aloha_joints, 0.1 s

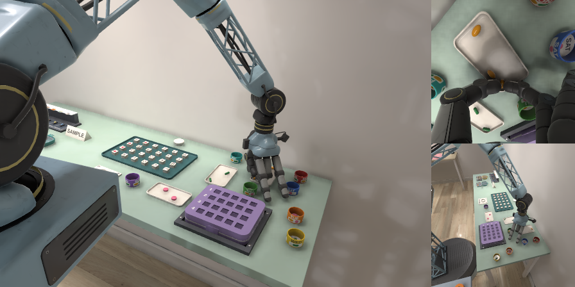R joints 0 61 -31 94 47 39 85, 716 -269 12, 1 0 -100, -78 -63 0, 3, tips 0 -16 159, 30 122 159, 0 10 161, -30 120 161. Torso joints 576. Camera -148 -350 552, 87 23 -44, 29 -96 6
[0.008, 1.059, -0.548, 1.640, 0.812, 0.678, 1.480, 0.02, 0.000, -0.016, 0.159, 0.030, 0.122, 0.159, 0.000, 0.010, 0.161, -0.030, 0.120, 0.161, 0.576]

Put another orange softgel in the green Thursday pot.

[0.008, 1.060, -0.548, 1.640, 0.812, 0.678, 1.480, 0.00, 0.000, -0.015, 0.157, 0.030, 0.122, 0.158, 0.000, 0.007, 0.158, -0.030, 0.122, 0.159, 0.576]
